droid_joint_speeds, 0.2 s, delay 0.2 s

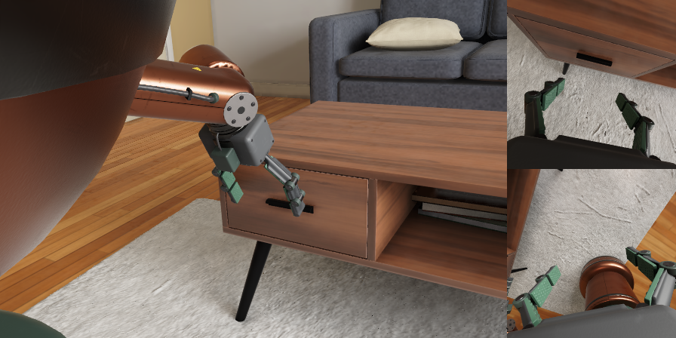R joints 65 30 -65 115 62 -100 91, 509 7 659, 0 0 -100, 0 -100 0, 138. L joints -12 14 15 93 4 -50 34, 354 601 379, 34 33 -88, 69 -72 -1, 114. Torso joints 228. Camera 177 -156 713, 19 92 -33, 97 -23 -6

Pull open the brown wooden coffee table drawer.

[0.00, 0.00, 0.00, 0.00, 0.00, 0.00, 0.00, 0.00, -0.01, 0.00, 0.00, 0.00, 0.00, 0.01, 0.00, 0.17, 0.000]
